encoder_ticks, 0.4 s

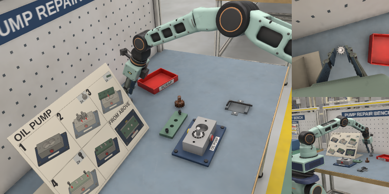R joints 18 69 16 49 -13 40 -9, 809 -139 60, 42 1 -91, 2 -100 0, 36. Torso joints 359. Base. Camera 194 620 702, 47 -68 -57, -86 -50 -11
2258,2829,2231,2601,1904,2499,1951,36,359,0,0,2048

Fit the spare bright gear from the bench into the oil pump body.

2259,2837,2228,2614,1902,2473,1951,36,359,0,0,2048
